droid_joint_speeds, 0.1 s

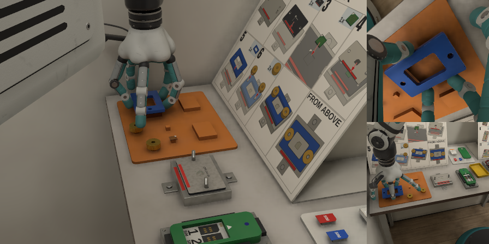R joints -10 71 75 0 34 65, 658 109 33, 0 0 -100, 57 -82 0, 57, tips 0 -40 147, 78 -25 146, 21 28 148, -20 28 147, -111 -36 130. Torso joints 851. Camera -45 -233 427, 81 31 -50, 36 -93 -1

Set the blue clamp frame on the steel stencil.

[0.04, -0.28, 0.30, 0.00, -0.02, -0.04, 0.73, 0.000, 0.000, 0.000, 0.000, 0.000, 0.000, 0.000, 0.000, 0.000, 0.000, 0.000, 0.000, 0.000, 0.000, 0.000, 0.000]
